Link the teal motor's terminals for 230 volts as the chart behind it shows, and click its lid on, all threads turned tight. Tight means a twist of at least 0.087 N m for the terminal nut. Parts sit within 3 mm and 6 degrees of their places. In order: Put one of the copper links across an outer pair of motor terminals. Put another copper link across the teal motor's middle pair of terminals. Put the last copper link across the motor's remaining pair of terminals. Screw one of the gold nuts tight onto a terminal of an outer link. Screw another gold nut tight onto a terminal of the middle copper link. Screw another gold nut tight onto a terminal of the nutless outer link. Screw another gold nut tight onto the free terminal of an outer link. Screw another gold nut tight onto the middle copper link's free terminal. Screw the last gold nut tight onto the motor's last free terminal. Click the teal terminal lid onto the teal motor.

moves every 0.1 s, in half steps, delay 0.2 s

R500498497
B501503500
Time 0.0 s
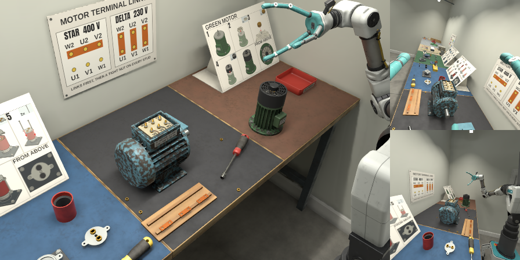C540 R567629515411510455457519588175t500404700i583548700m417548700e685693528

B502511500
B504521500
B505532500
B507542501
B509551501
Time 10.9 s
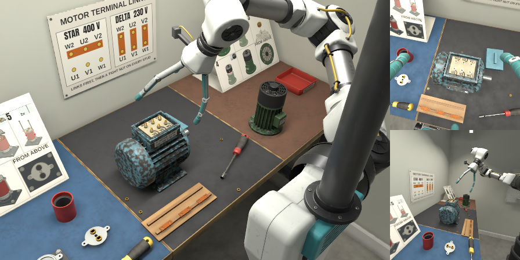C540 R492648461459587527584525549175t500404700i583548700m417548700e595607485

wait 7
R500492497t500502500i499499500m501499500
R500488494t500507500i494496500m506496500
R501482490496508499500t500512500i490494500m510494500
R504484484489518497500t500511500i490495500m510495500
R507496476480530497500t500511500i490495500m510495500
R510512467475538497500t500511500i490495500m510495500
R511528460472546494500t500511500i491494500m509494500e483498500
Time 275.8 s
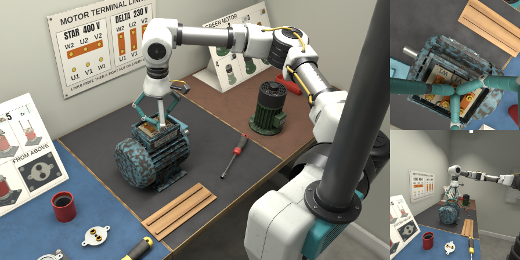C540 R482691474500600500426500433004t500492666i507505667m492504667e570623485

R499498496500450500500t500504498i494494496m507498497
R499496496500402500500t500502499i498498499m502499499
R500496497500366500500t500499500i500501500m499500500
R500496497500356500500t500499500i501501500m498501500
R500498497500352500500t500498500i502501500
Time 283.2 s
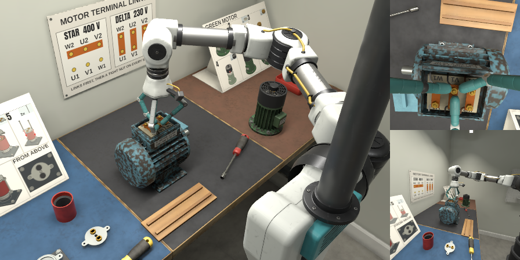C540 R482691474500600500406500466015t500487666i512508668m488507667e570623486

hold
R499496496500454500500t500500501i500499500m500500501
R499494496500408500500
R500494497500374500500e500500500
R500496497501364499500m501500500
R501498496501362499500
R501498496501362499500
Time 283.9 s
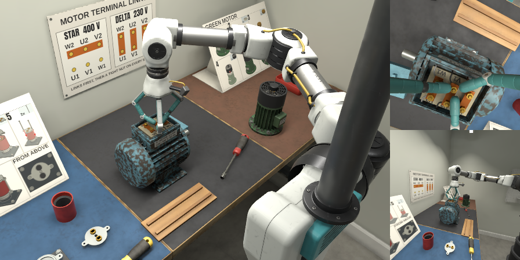C540 R482690474499600500436500423015t500487667i512507668m488507668e570623486

R500498497500362500500
R500498497500362500500
R500498497500362500500
R500498497500360500500
R500498497500360500500
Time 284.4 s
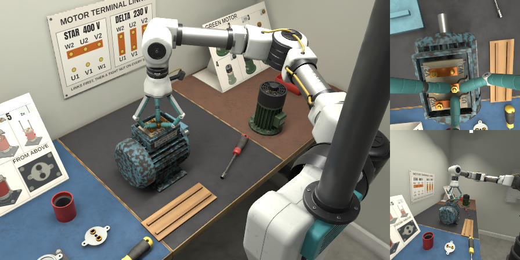C540 R482690474500600500543500410015t500487667i512507668m488507668e570625486

R501498499500360500500e507500501
R501498499501362501500
R501496499501362501500
R500496497500362500500
R500498497501362499500
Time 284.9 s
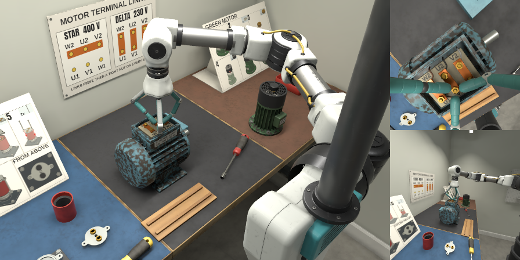C540 R482690474500600500598500483015t500487667i512507668m488507668e570625486

R500498497501362499500
R500498497500362500500
R500498497500362500500
R499498499500362500500
R499498499500360500500e500500500
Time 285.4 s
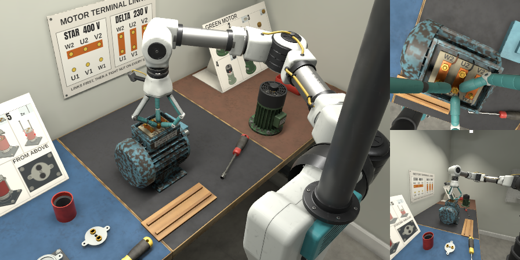C540 R482690474500600500557500582015t500487667i512507668m488507668e570627486

R499498496500360500500
R499498496500362500500
R499498496500362500500
R500500497500362500500
R500500497500368500500t500502500i497499500m503498499
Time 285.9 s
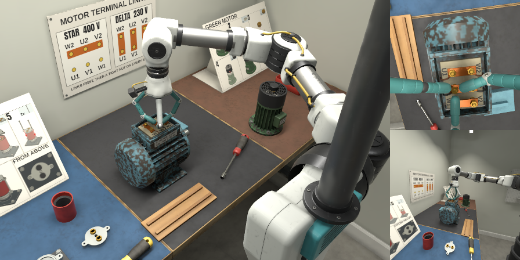C540 R482690474500600500467500594015t500487667i512507668m488507668e570627486

R500500497500402500500t500505500i496498500m505497499
R499498496500442500500i496498500
R499498496500474500500t500505500i496497500m504497500
Rt500499500i496497500m500500501
Ri496498500
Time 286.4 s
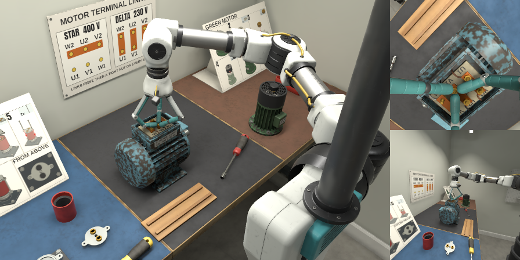C540 R482691474500600500411500546006t500491667i508505668m492505667e569628486

Rt500503498i496498497m505498497
Rt500506498i496498497m506497497
R501500499501508499500
R500500497501546499500t500504498i495497496m507496496
R500500497500588500500t500504498i494496496e503494500
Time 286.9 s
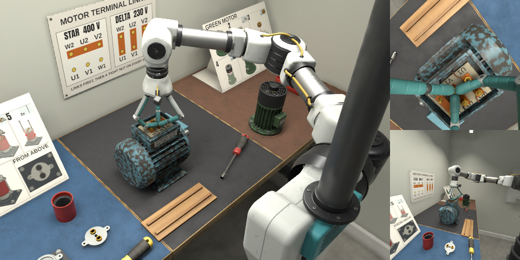C540 R482691474500600500410500544004t500493666i506504668m492505668e569628486

R501500499501620501500t500505497i493496495m508495495
R501500499501632501500t500506497i492495495m509494495
R501500499500634500500
R501500496500634500500t500507497i491494494m510493494
R501500496500634500500
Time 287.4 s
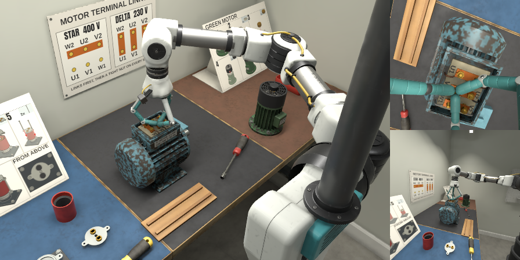C540 R482691475500600500461500592004t500493666i507504668m492505668e569627486

R501500496500636500500t500508496i489494493m512492493
R501500496500634500500
R501500496501634501500t500509495i488492492m513491492
R501500493501634501500t500510494i487492491m514491491e507494501
R501500493500634500500
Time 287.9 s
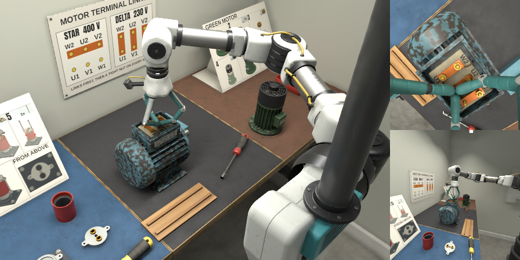C540 R482691475500600500557500582004t500493666i507504667m492505668e570627486

R501500493500634500500t500511493i486491490m515490490
R500500494500634500500
R499500493500634500500t500512493i484491489m517489489
R499500493500634500500
R499500493500634500500t500513492i483490488m518488488
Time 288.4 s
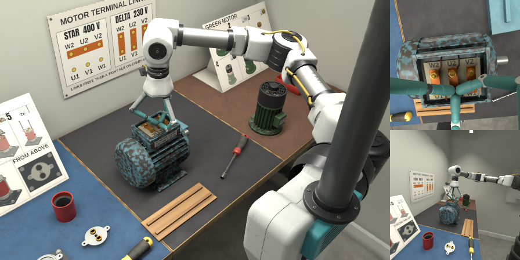C540 R482691475500600500600500495004t500493666i507504667m492505668e570626486

R499500493500634500500
R496500493500636500500t500514490i482489486m519488486e503494500
R496500493500628500500
R497500494501590499500t500515490i480488486m521487485
hold
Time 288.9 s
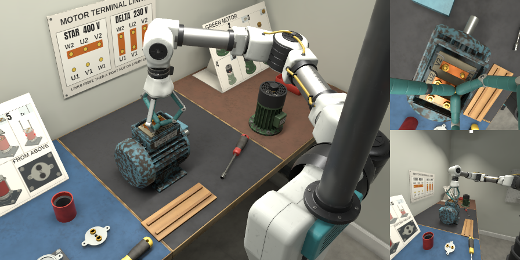C540 R482691474499600500548500412004t500493666i507504667m492505667e570625486

hold
R496498496500504500500
hold
hold
R496498496501522499500
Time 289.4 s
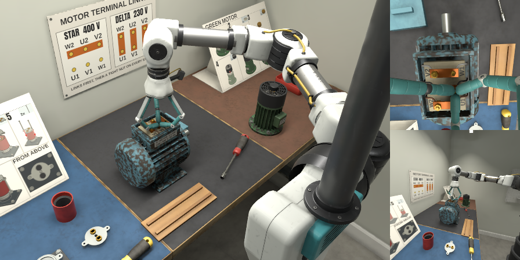C540 R482691474500600500520500402003t500493666i507504667m492505667e570625486

R496498496501544499500
R496498496501562499500
R496498496500568500500
R496498496500568500500
R496498496500566500500
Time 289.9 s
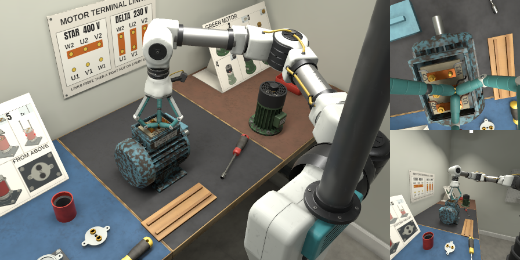C540 R482691474500600500494500400004t500493666i507504667m492505667e570624486

R496498496500552500500
R496498496500538500500
R496498496500526500500
R496498496501522499500
R497498497501520499500
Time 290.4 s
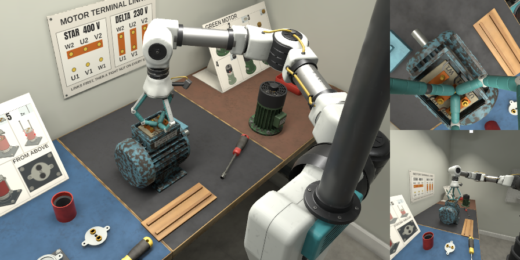C540 R482691474500600500454500411004t500493666i507504667m492505667e570624486

R497498497500520500500
R497498497501520501500
R497498497501520501500
R497498497500520500500
R497498497500520500500
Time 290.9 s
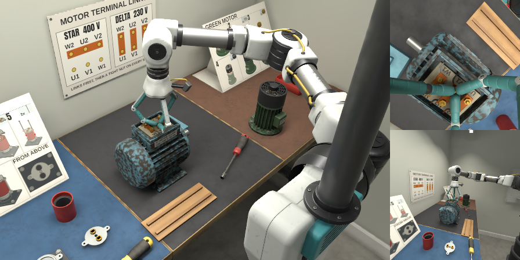C540 R482691474500600500440500420004t500493666i507504667m492505667e570624486

R497498497500520500500
R497498497500520500500
R497498497500520500500
R497498497500520500500
R497498497501520499500
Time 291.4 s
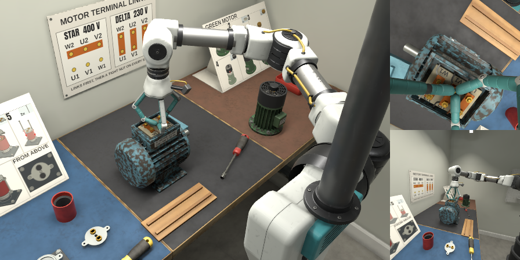C540 R482691474500600500429500429004t500493666i507504667m492505667e570624486

R497498497501520499500
R497498497500520500500i479490485
R497498497500522500500
R497498497500522500500
R497498497500520500500
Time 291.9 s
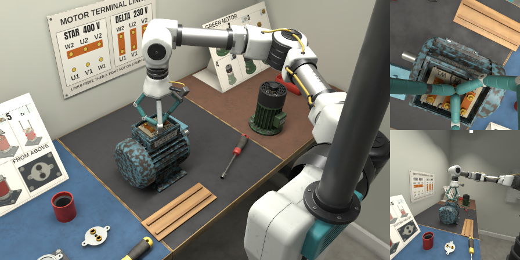C540 R482691474500600500419500441004t500493666i507504667m492505667e570624486

hold
R497498497501506501500
hold
hold
hold
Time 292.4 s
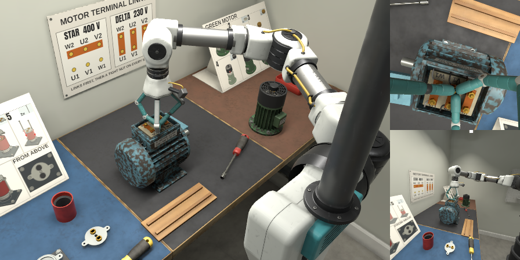C540 R482691474500600500413500450004t500493666i507504667m492506667e570624486

Rt500508495i489495493m511492493
Rt500501500i499500500m501500500
Rt500499500i501500500m499500500
Rt500498500i501501500m498501500
Rt500497500i502502500m497502500
Rt500497500i503502500m497502500
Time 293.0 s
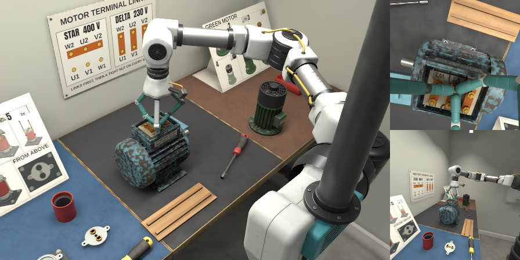C540 R482691474499600500413499450005t500492666i508504667m492505668e570624486

Rt500493501i505503500m496502500
Rt500495501i504503500
hold
Rm499500500
hold
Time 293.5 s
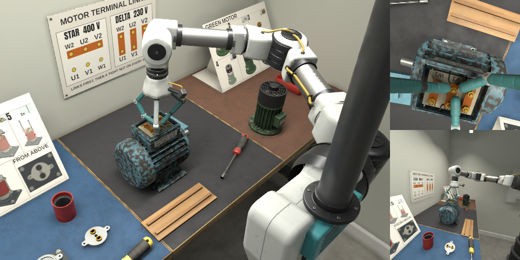C540 R481691474499600500413500450018t500484667i513508668m487508668e570624486

hold
R500486497
R500476497500496500500
R500470497500476500500e501484499
R500472497500452500500
R500474497501436499500
R500478497501432499500
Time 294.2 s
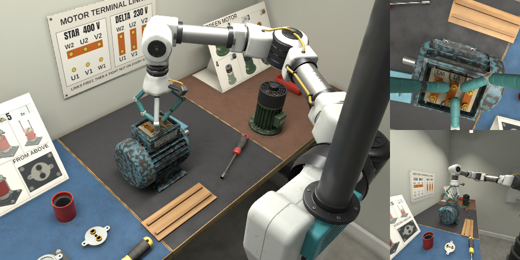C540 R482688474499600500418500443019t500484667i514508668m487508668e570622485

R500482497500444500500
R500486497500460500500
R500490497500478500500
hold
R499496496
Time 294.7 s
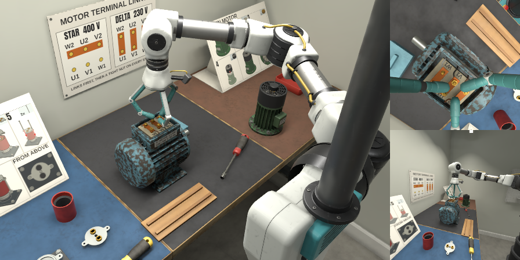C540 R482684474500600500448500414019t500484667i514508668m487508668e570621485

hold
hold
B504500500
B516500500
B532500500
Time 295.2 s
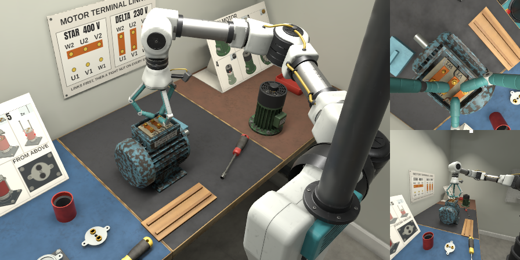C540 R481683474500600500449500414019t500484667i514508668m487508668e569621486

B545500500
B552500500
B553500500
B547500500
B535500500
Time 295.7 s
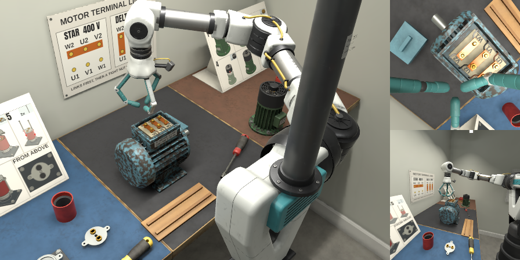C540 R465684492500600500449500414019t500484667i514508668m487508668e553621502

B518500500
hold
hold
hold
hold
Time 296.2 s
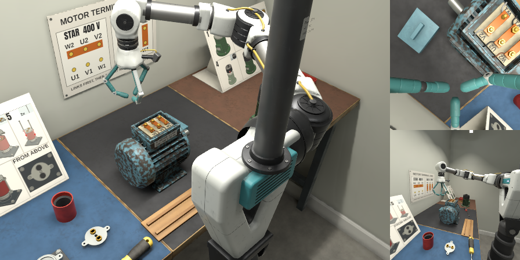C540 R460683498500600500449500414019t500484667i514508668m486508668e547621510

R499500499
hold
hold
hold
Rt500501501i500500501m500500501
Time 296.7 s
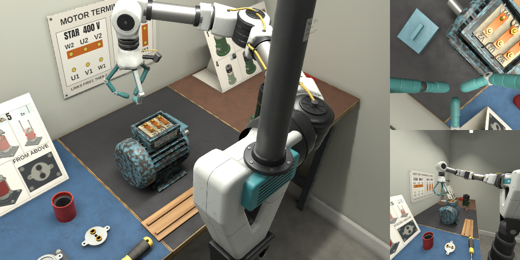C540 R459684499500600500449500414019t500484667i514508668m486508668e547621510

Rt500513511i496499512m503498512
Rt500537520i489497531m509494531
Rt500559516i485497538m512492538
Rt500570498i488499527m509493527
Rt500556484i489497510m509494510
Rm505497501
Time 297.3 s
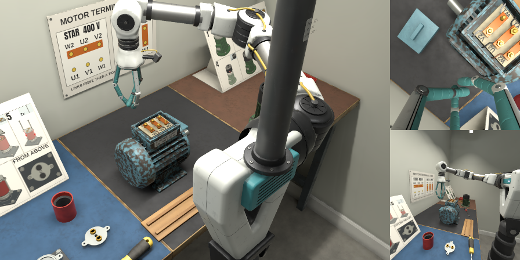C540 R459684499500600500449500414030t500548689i504508710m493503711e547621509

Rt500512491i493497499
Rt500493505i488492492m503501495
Rt500461523i503496477m504501478
Rt500437526i512500451m495508454
Rt500440516i514501444m485515446
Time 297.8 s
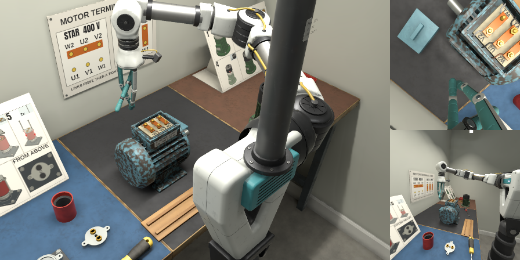C540 R459684499500600500449500414040t500563684i494506704m502493703e547621510

Ri515503462m481514464
Rt500474508i504504479m491510481
Rt500489501i505502494m497503494
Rm499502498
R500498497500496500500
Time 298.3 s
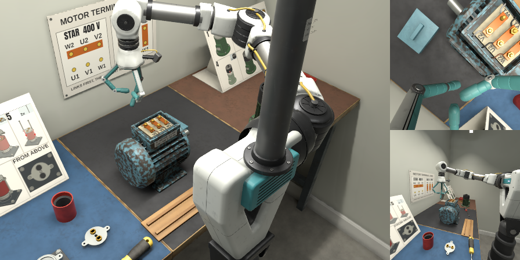C540 R459683499500600500449500414010t500504699i513508647m486507647e547621510

R500502500497482500500
R500506500497468500500
R500510503494456500500
R500514503493446501500
R501516504492430503500
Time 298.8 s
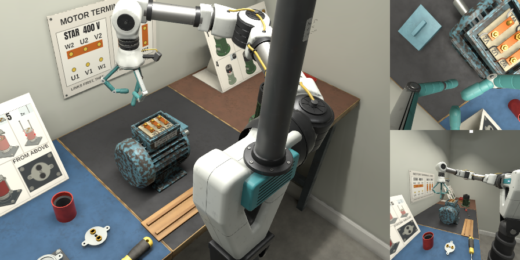C540 R459685499500600498463498407009t500500699i514508646m486508646e547622510

R503520506489418506500
R503524508487408507500
R503526508487406510500
R501528507486404511500
R503528506486406514500
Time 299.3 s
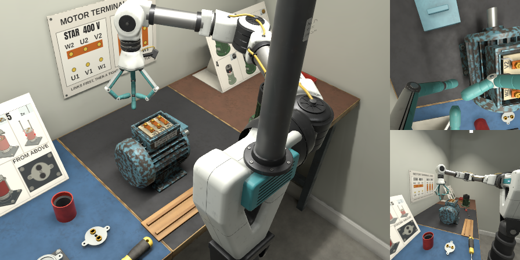C540 R460690500500599489523490403009t500500699i514508646m486508646e548628510

R504528507483406517500
R506528506482408518500
R506530506482410521500
R504530504482410524500
R504530504479412527500
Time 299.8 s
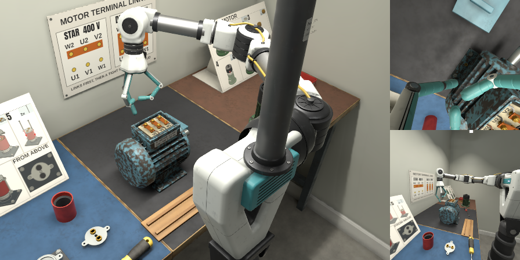C540 R461696501500597476581486443009t500500699i514508646m486508646e549635511

R507534504479414530500
R508536503476416533500
R508536503476418535500
R510538501475420540500
R508538500473424541500
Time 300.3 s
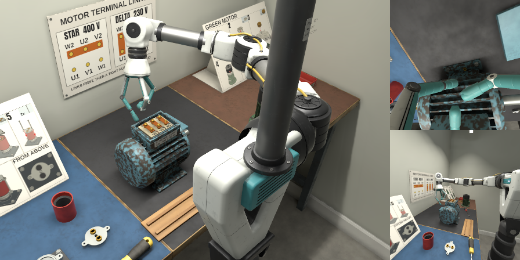C540 R462704502499591459600503505009t500500699i514508646m486508646e549644510

R511540500470426544500
R510542499469430545500
R511546497468436550500
R514548494466440551500
R518550493465446552500
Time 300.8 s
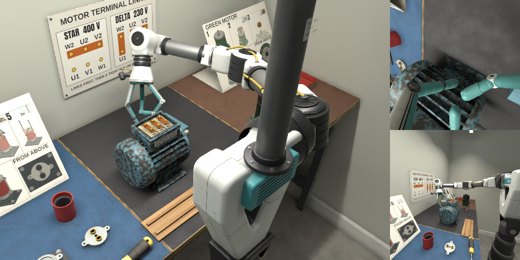C540 R464712501499579439576540550009t500500699i514508646m486508646e546655508

R517552489463452551500
R518552487465462544500
R518546484469470537500
R517536483477480523500
R514526483486490514500
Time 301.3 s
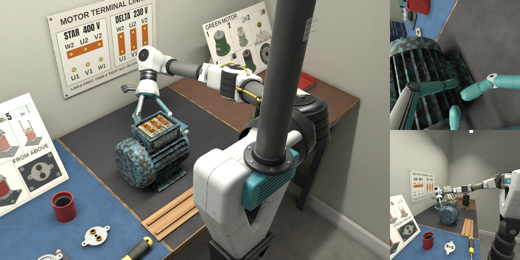C540 R468722498498559419537576554009t500500699i514508646m486508646e540666502

R508514489
R504506493497498503500
R501498496
hold
hold
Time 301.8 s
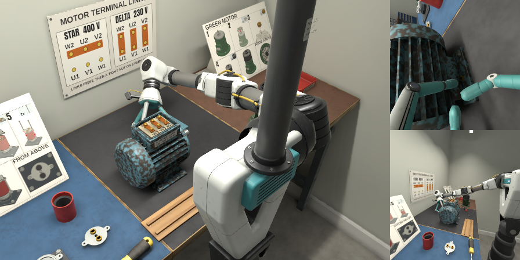C540 R470726497499553415529581550009t500500699i514508646m486508646e537669500

hold
hold
hold
R503496494
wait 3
R500500494
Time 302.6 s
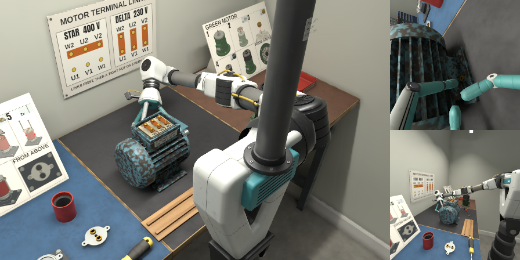C540 R470726496499553415529581550009t500500699i514508646m486508646e538669500

R500508489499500499500
R500518477497500500500
R498526470496500499500
R498530467494500500500
R500528475
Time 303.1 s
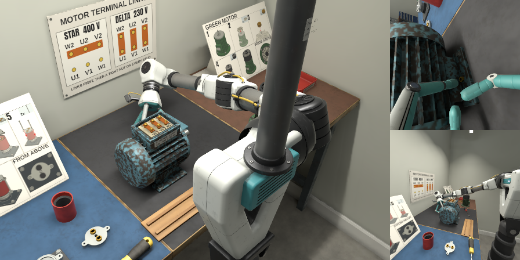C540 R470728494499552414530582549009t500500699i514508646m486508646e538671499

R500522486
hold
R501504496
Rt500502500
Rt500503500
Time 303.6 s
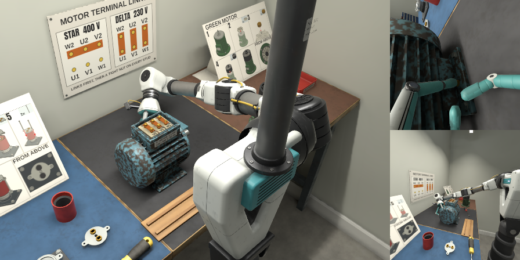C540 R470733491499550413530583547010t500498700i514508646m486508646e537674498

R500500500
R496500504503502500500t500505499
R490500513503502503500
R486500517504504504500t500506498
R483504520506504506500
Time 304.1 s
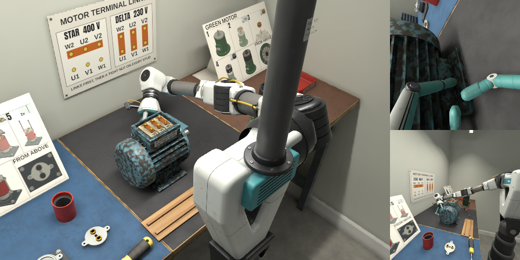C540 R469733492498550414529583548011t500497701i514508646m486508646e536673498

R483506520t500507497
R486508517506502503500t500508497
R492508511
R503500503t500509496
R511482497t500505498
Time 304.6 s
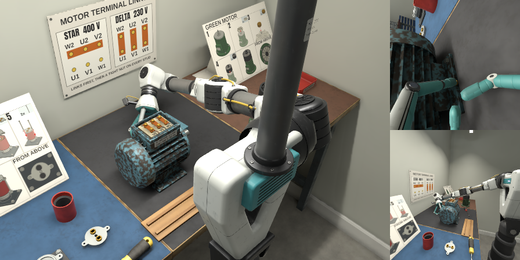C540 R465734497495552415528583549009t500502699i514507646m486508646e527671495

R521466496501500501500t500497501
R523458494t500495502
R524458493t500495502
R520464494
R513476496
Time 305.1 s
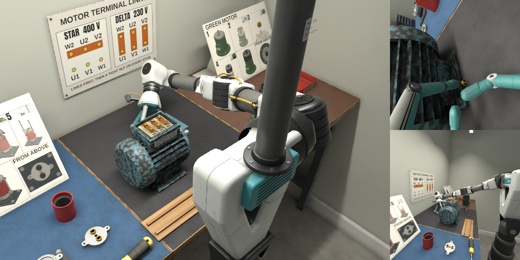C540 R468728497495553416527582550009t500501699i514508646m486508646e538670500

hold
hold
hold
R500502494503504500500
R499506496506512500500
R497514497507522501500
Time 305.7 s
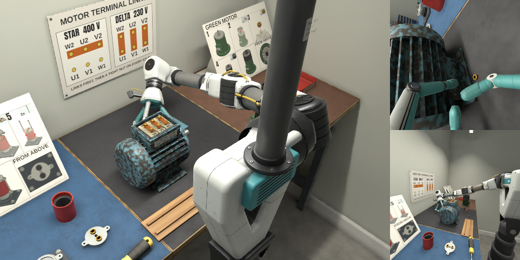C540 R470726497495553415527582550009t500500700i514508646m486508646e542670501

R496520499508532503500
R494526500508540503500
R496526499508542503500
R496522499507536504500
R496518499504526504500e552512498
